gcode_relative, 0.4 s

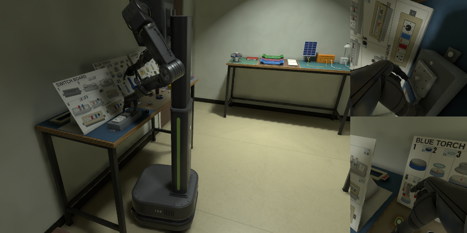R 297 -197 171, 1 59 -80, 100 -5 -2, 61, tips 13 -11 103, 13 89 104, 5 37 62, -8 33 56, -18 33 50. L 185 131 50, 9 50 -86, -98 18 0, 37, tips 11 -5 104, 12 -72 105, 6 -37 54, -8 -35 48, -18 -35 44. Base. Camera -351 1301 567, 19 -90 -40, -98 -21 -1

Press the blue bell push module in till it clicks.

T1 G91 G1 X0.0 Y0.0 Z0.0 A0.0 B0.0 C0.0 S60.7
T2 G91 G1 X-20.5 Y3.8 Z18.5 A0.0 B0.0 C0.0 S38.1
T2 M100 (thumb) 0.5 -1.0 0.0
T2 M100 (middle) 0.0 -0.3 4.2
T2 M100 (ring) 0.0 0.9 4.3
T2 M100 (little) 0.0 0.5 2.9
